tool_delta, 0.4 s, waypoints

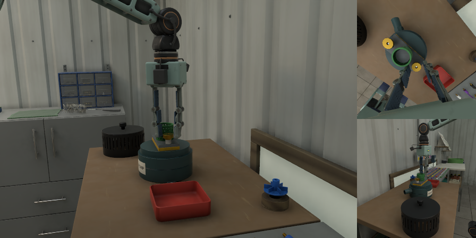R -32 182 799, 0 100 0, 94 0 -34, 42. Camera 326, 0 19 98, 100 2 0

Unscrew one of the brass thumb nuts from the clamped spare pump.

R500500500500500500460
